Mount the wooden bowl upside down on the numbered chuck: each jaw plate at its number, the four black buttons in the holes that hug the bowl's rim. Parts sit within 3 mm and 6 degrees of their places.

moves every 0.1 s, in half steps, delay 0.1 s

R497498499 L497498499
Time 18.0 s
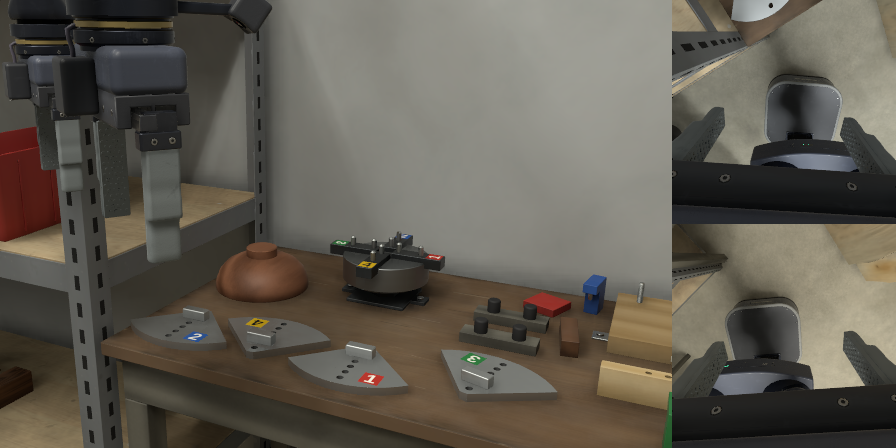C517 R466539371500600500552500415110e423491306 L426545439500600500552500415110e348490430

L486498500
L466500499
L441500498
L415498499
L399498500
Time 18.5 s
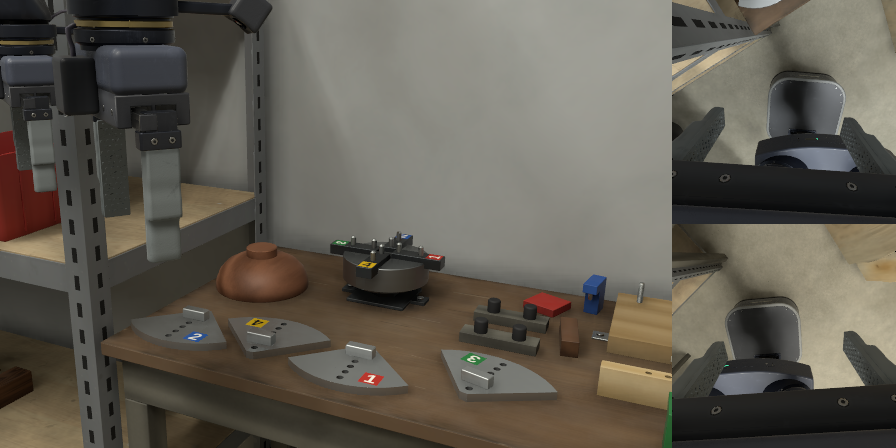C517 R466539371500600500552500415110e423491306 L411545439500600500552500415110e336490429

R499500498 L393498499
L395498498
L395498498
L396498500
L399498500
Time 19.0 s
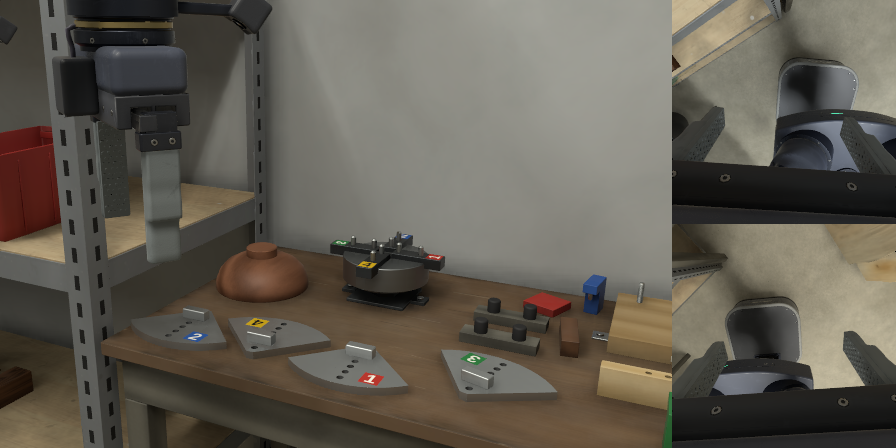C517 R466539371500600500552500415110e423491306 L386545439501600500552500415110e309495423

L412500499
L434500498
L460498498
hold
hold
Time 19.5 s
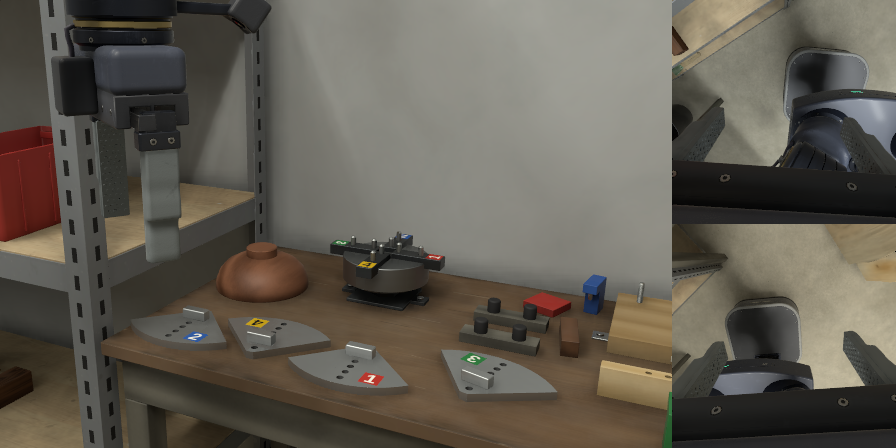C517 R466539371500600500552500415110e423491306 L371545439500600500552500414110e297501419

hold
hold
hold
L498498497
hold
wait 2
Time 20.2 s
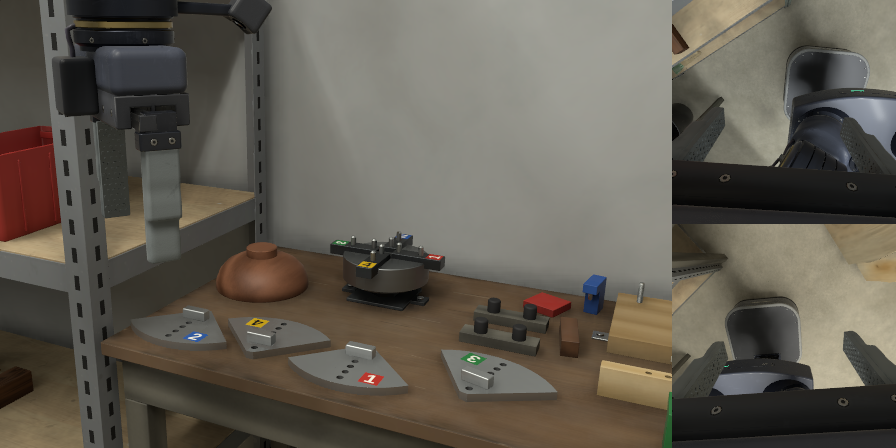C517 R466539371500600500552500415110e423491306 L371545439500600500552500415110e297501419

B502499503
B508497512
L500498500 B516493525
B524490537
B531487547
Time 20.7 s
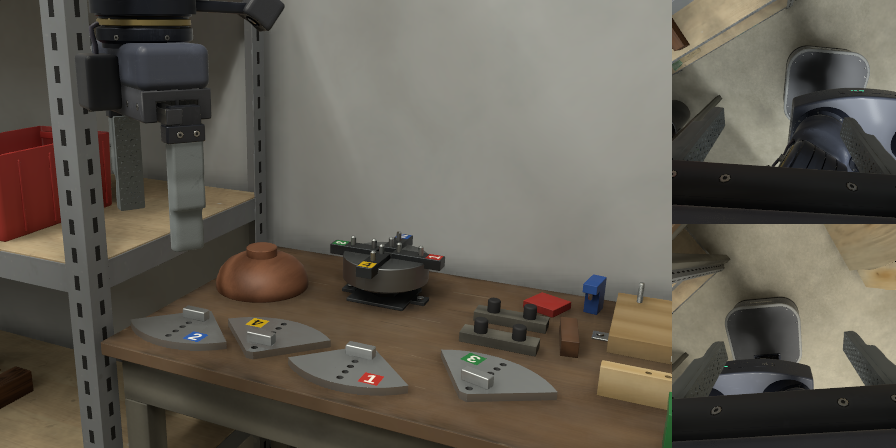C517 R472539382500600500559500419110e433491312 L372545441500600500559500419110e299501415

B536485556
B542484564
B546483571
B549482575
B549481576
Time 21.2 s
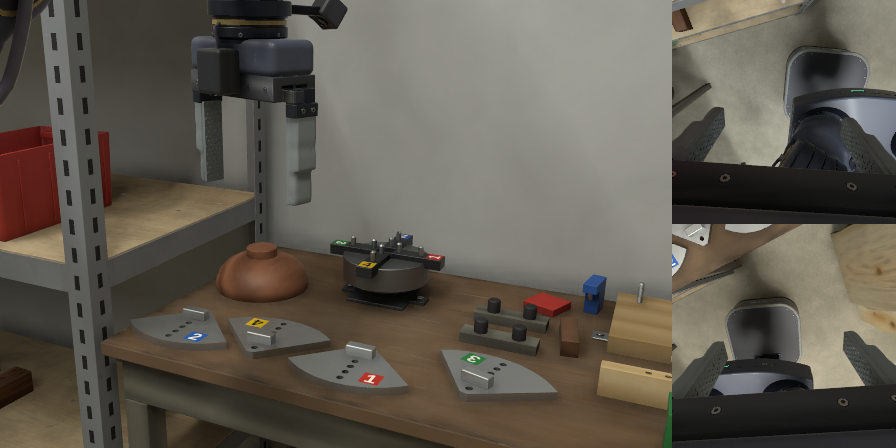C517 R485540413500600500576500435110e465491338 L374545448500600500576500435110e309501405

B550481577
B547482572
B545483568
B540485562
B534487553
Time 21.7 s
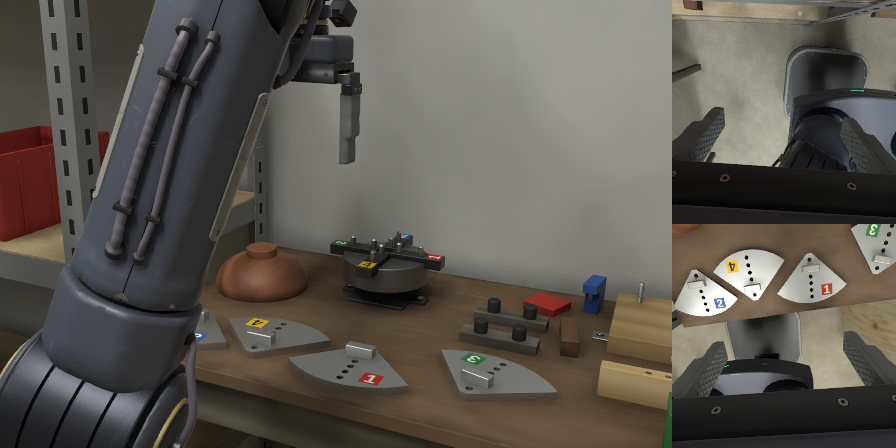C517 R491540453500600499591500458110e491491375 L374545456500600500591500458110e323501398

B529488546
B521491532
B514494522
hold
hold
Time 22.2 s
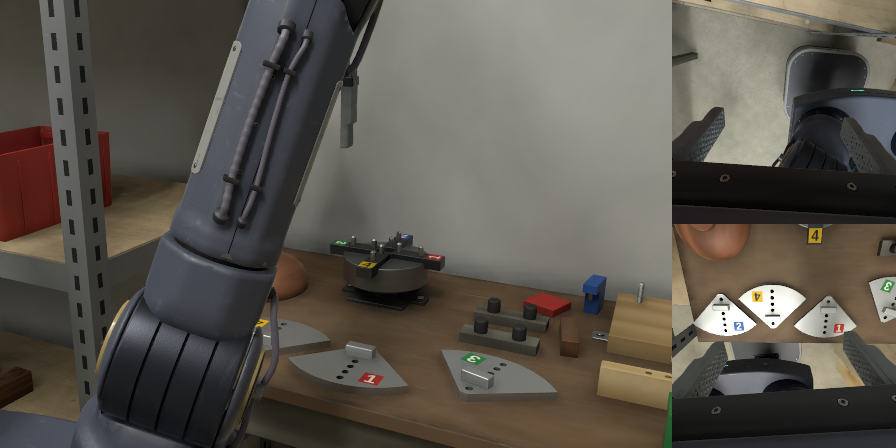C517 R489540469500600499595500468110e498491391 L373545459500600500595500468110e329501395

hold
hold
hold
R509502492500500500460
R517510482500500500460
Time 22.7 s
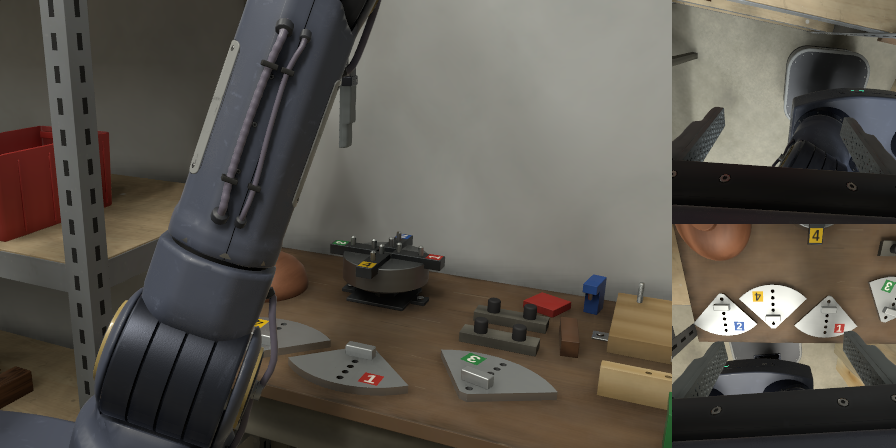C517 R489540468500600500595500468110e498491391 L373545459500600500595500468110e329501395

R527540472500502500460
R532572469500504500500
R532586469500506500460
R532590469500506500466
R532592469500504500500
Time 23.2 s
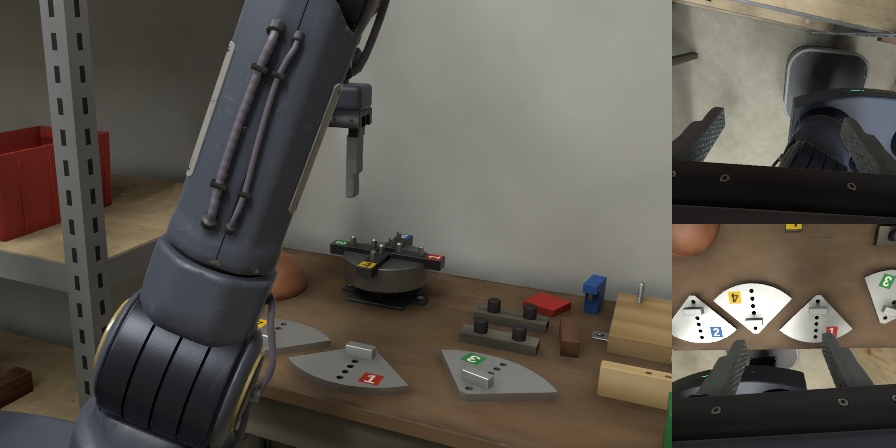C517 R498559460500600499594500465056e499490383 L373545459500600500595500468110e329501396

R532592469500506500500
R530590470502506499500
R529590471502504499500
R530592473500504500500
R527588475500506500500
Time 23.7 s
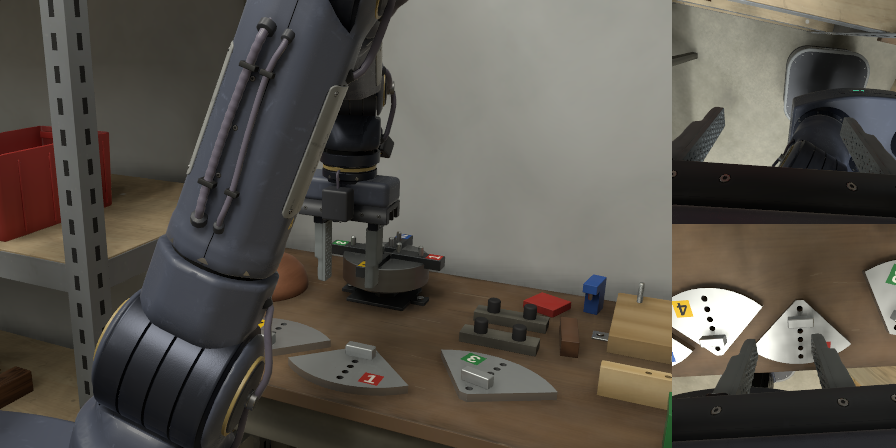C517 R506584452500600500592500460051e500491383 L373545459500600500595500468110e329501395

R520572479
R509548489
R504524495
hold
hold
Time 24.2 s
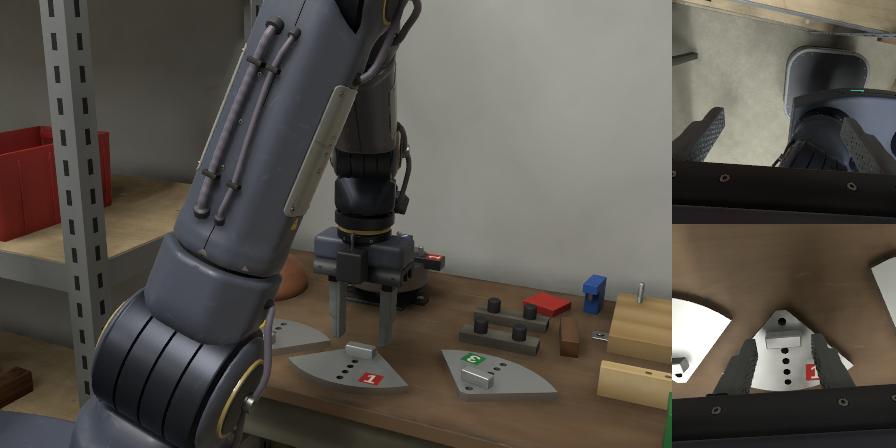C517 R509597450500600500591500459051e502492387 L373545459500600500595500468110e329501395

hold
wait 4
R499506498
R499514498
R499518498
R499518498500500500460
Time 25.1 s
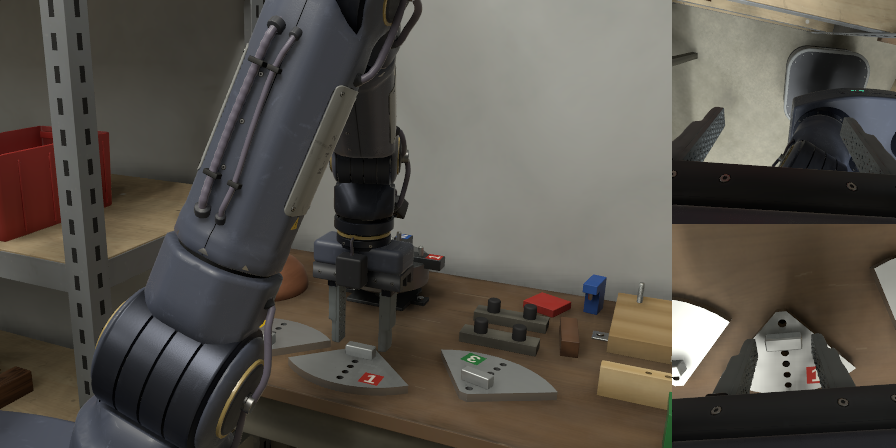C517 R509599450500600500591500459051e503492388 L373545459500600500595500468110e329501395

R501514497500500500460
R501508497500500500460
hold
R499500498500500500460
R500498500500500500490
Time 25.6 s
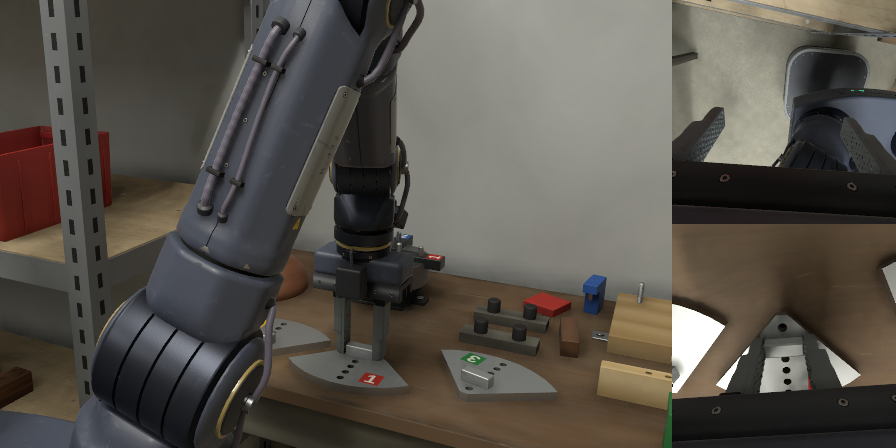C517 R509601450500600500591500459036e503493390 L373545459500600500595500468110e329501395

R500498500500500500490
R499498498500500500490
R499498498
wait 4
R500480500
R502458503500496500500
R508438519500478500500
R513426537500456500500
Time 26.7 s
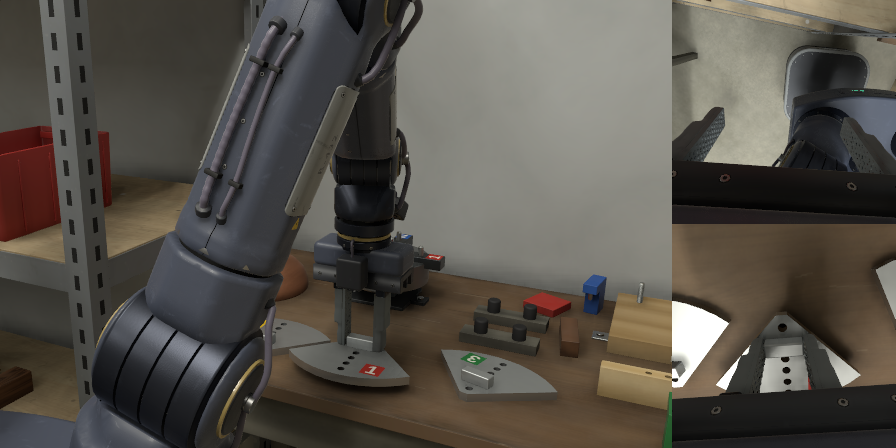C517 R509595450500600500593500462036e502492386 L373545459500600500595500468110e329501395

R520432554500442500500
R523444564500434500500
R526456571500430500500
R528464575500430500500
R531468578500428500500
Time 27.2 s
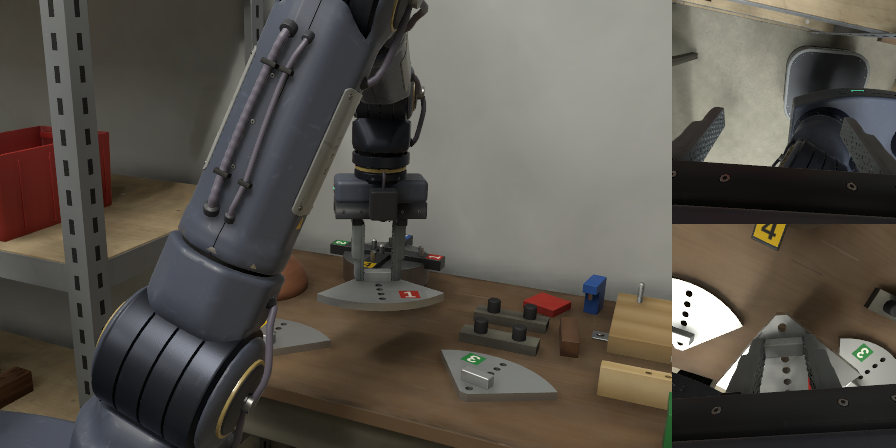C517 R516580467500600500598500520036e505495397 L373545459500600500595500468110e329501395

R532472580502428499500
R531476578502430499500
R530478581500428500500
R531484583500430500500
R531492578502438499500
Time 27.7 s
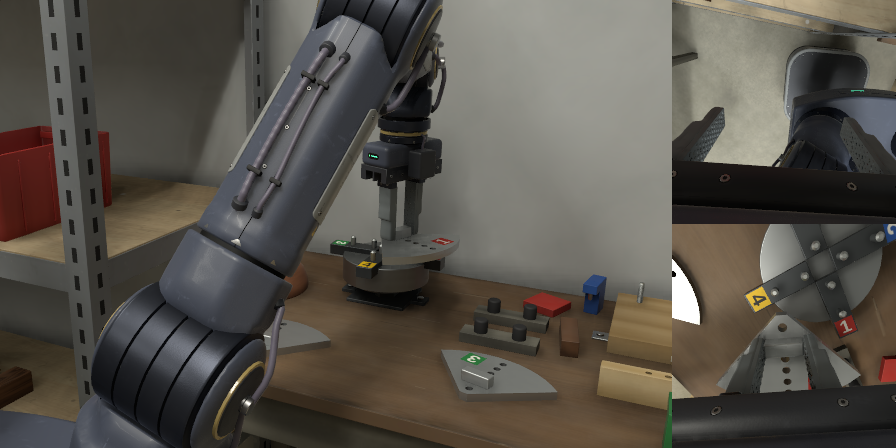C517 R524573490499600499563501578036e511505416 L373545459500600500595500468110e329501395

R522508555502460499500
R512522533502482499500
R506516513
R501502502
hold
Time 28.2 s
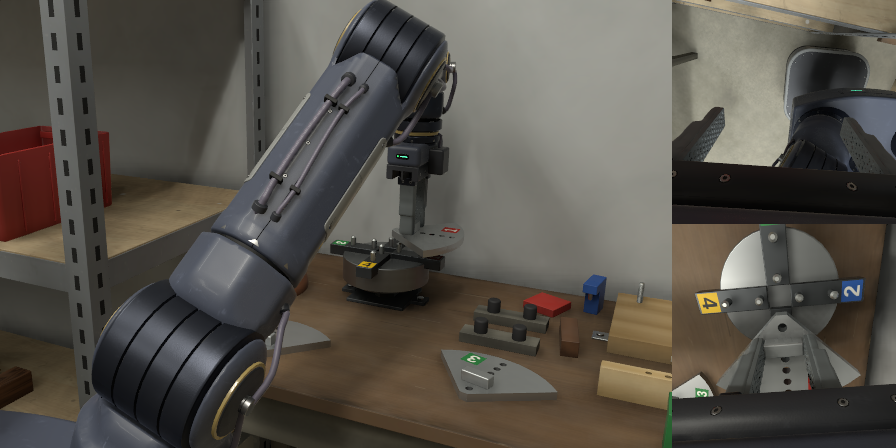C517 R528577501500600500541500591036e513511425 L373545459500600500595500468110e329501395

hold
R498504497
R498512497499498498500
R498514497
R498514497500500500500
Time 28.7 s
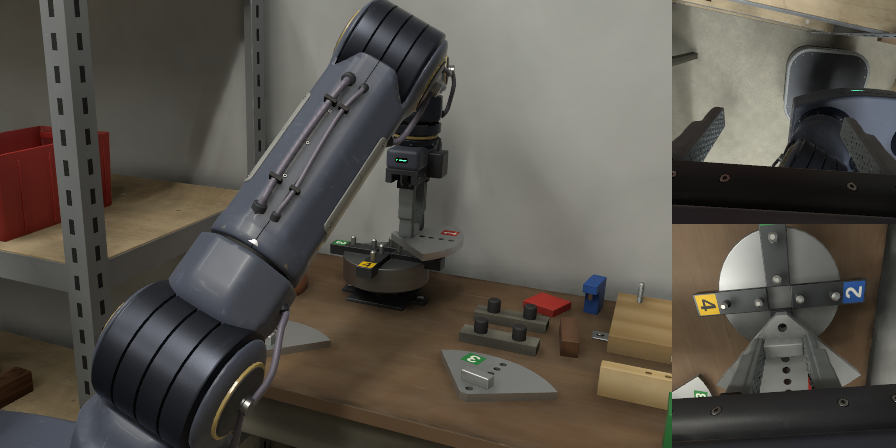C517 R528579501500600499541500591036e513512425 L373545459500600500595500468110e329501395

R499514498
R499512498
R499508498
R501504497500500500515
hold
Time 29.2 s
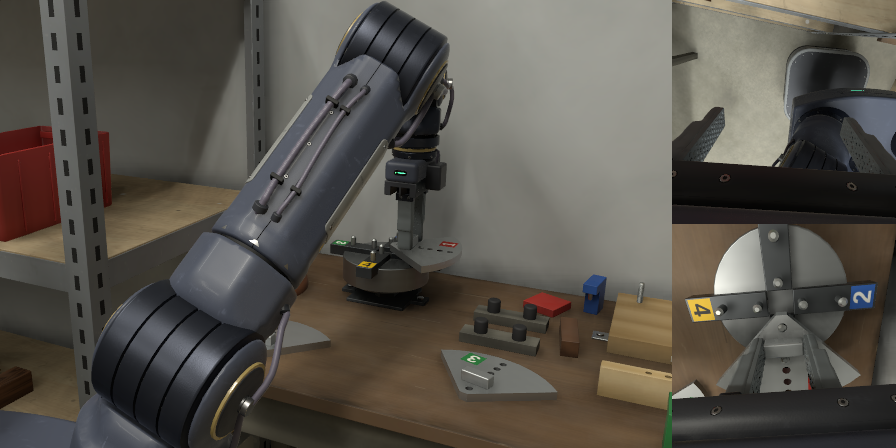C517 R528583501500600500541500591036e513512425 L373545459500600500595500468110e329501395

hold
hold
R499500498
R499500498
hold
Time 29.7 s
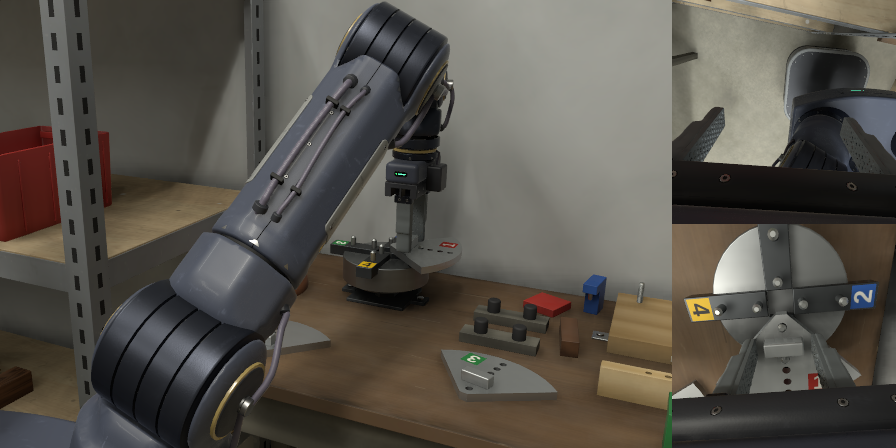C517 R528583501500600499541501591051e514512425 L373545459500600500595500468110e329501395

hold
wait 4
R497478495
R491460489500496500500
R464462468500478500500
R438476447500458500500
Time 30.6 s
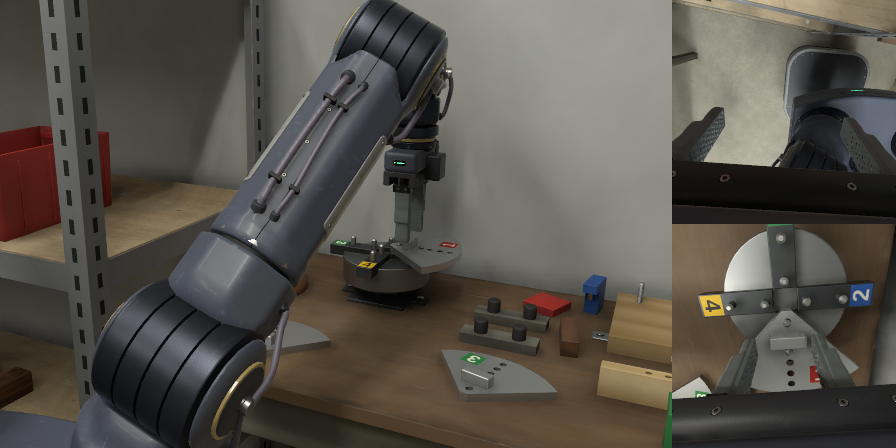C517 R525577498500600499535501594051e512509421 L373545459500600500595500468110e329501395

R425492435502442499500
R424508433500432500500
R424520433498428501500
R423524436498426501500
R427522438500428500500
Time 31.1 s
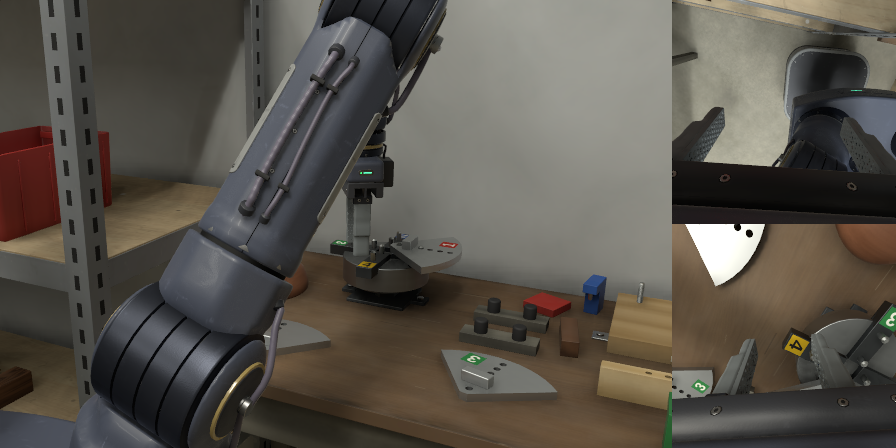C517 R504580481500600500473500596051e510499406 L373545459500600500595500468110e329501396

R425522435501426502500
R425524435499428503500
R426528436498428501500
R428536440500430500500
R434542445500438500500
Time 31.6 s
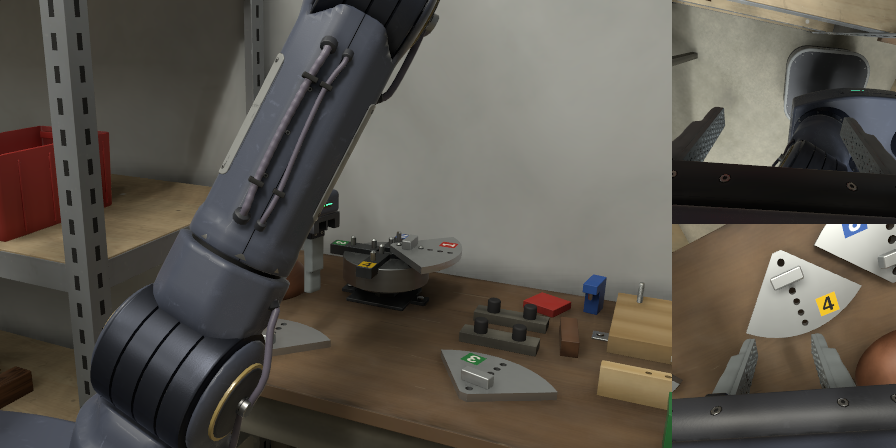C517 R484588463500600500417500556051e507496397 L373545459500600500595500468110e329501396

R454544461498460501500
R476540478498482501500
R491524489
R498506497501500502500
hold
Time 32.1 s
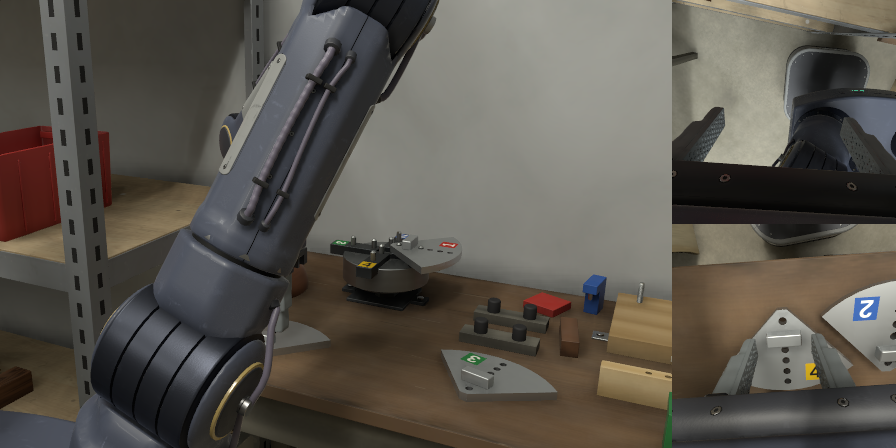C517 R477596458500600500408500539051e508496399 L373545459500600500595500468110e329501395

hold
hold
hold
R502500499
R503500501
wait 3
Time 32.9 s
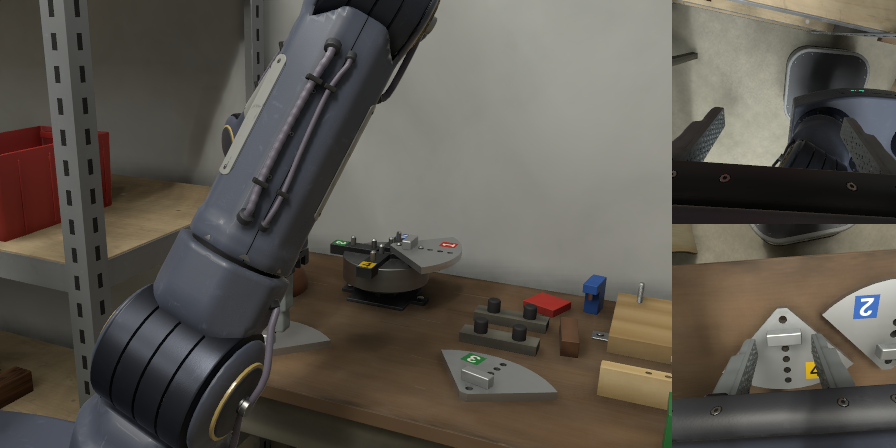C517 R477596458500600500408500539051e508496399 L373545459500600500595500468110e329501395

R499508498
R499518498
R501520497
R501518497500500500460
R501514497500500500460
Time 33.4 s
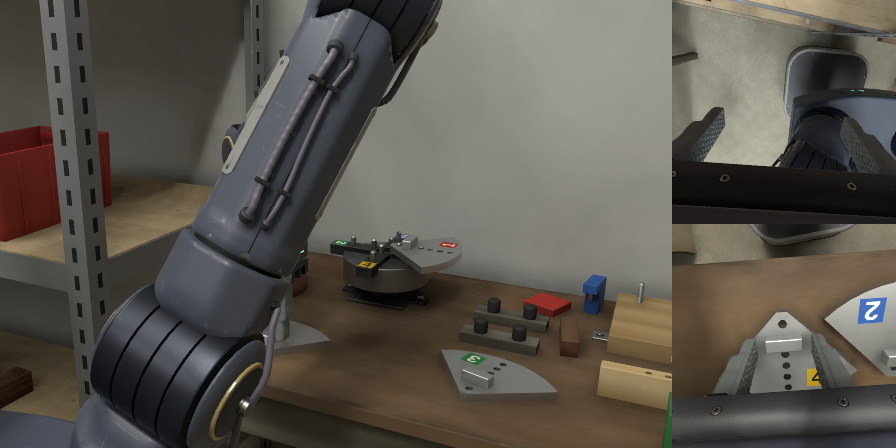C517 R477600458500600500408500540051e509497401 L373545459500600500595500468110e329501395

R499508498500500500460
hold
R502500499500500500460
R502500499500500500490
R502500499500500500490
R499500498500500500490
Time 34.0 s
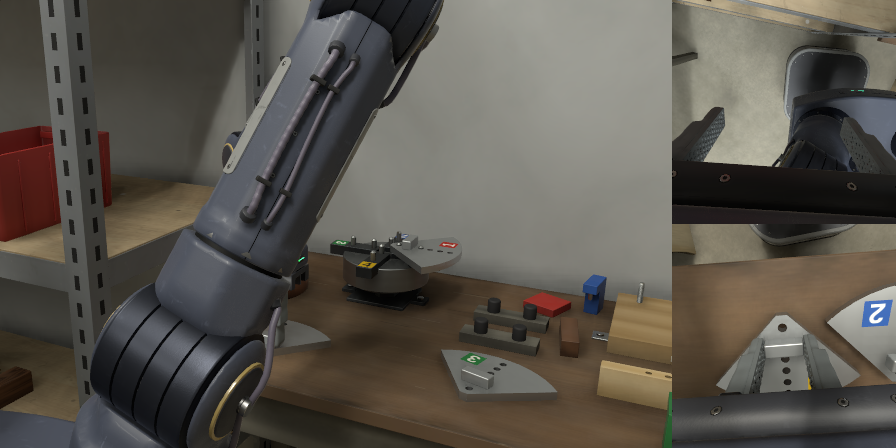C517 R477601458500600500408500540036e509498402 L373545459500600500595500468110e329501395

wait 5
R502480499
R503458501500506500500
R506442506502530499500
R511436509502554499500
R514446514500566500500
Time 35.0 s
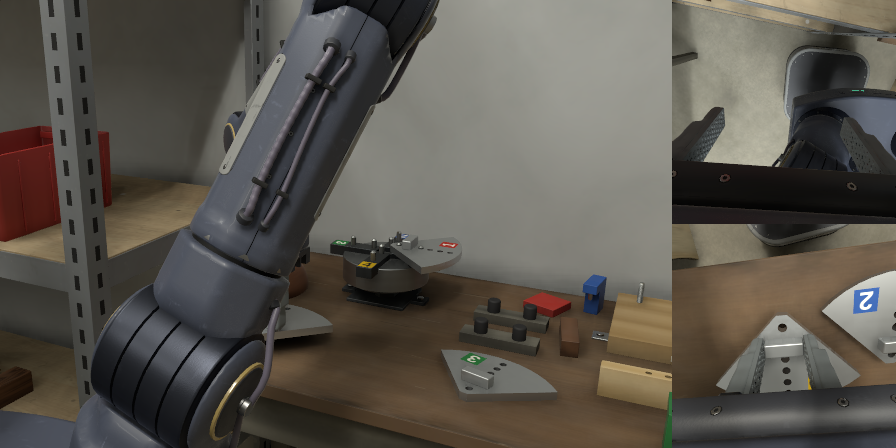C517 R479590459500600500419500559036e506495396 L373545459500600500595500468110e329501396

R517456518500572500500
R521464520500574500500
R524466522502574499500
R528472524502572499500
R528476527500572500500
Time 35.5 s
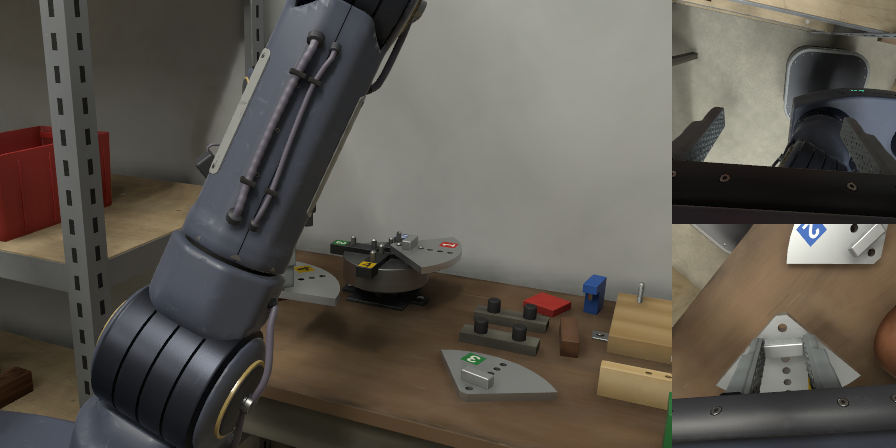C517 R484581465500600500469500595036e505494395 L373545459500600500595500468110e329501395

R529480529500574500500
R532482529499576498500
R533484531501574497500
R533488531502572499500
R533490531502574499500
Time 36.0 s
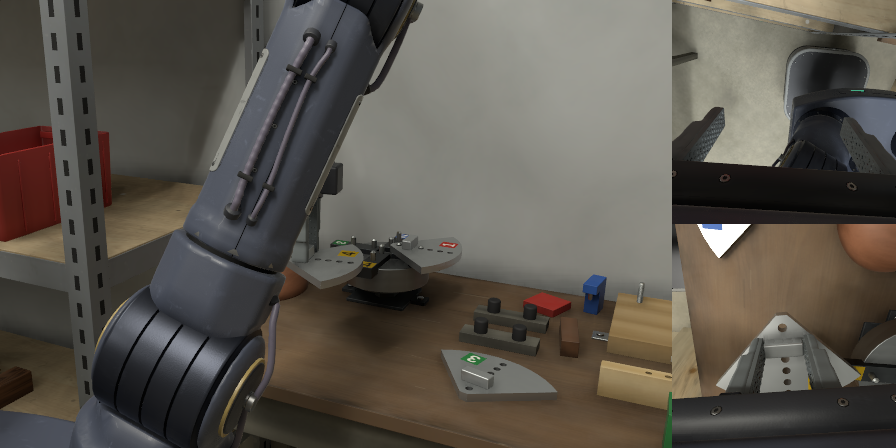C517 R493577473500600500538500592036e504495400 L373545459500600500595500468110e329501395

R533490531500574500500
R533492531500574500500
R532494529500574500500
R532494529499574498500
R533492531499574498500
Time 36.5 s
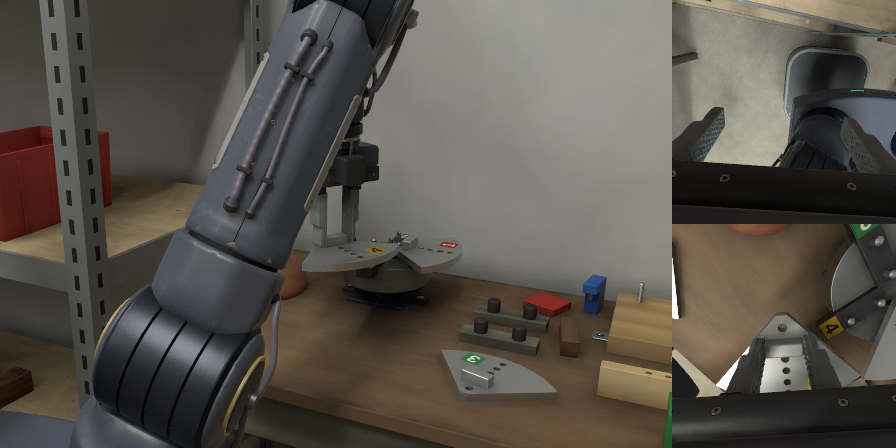C517 R502575482499600500590501544036e504497407 L373545459500600500595500468110e329501395

R532494529502572499500
R532494529502572499500
R534494533500574500500e503516534
R535498534500570500500
R534508530500548500500
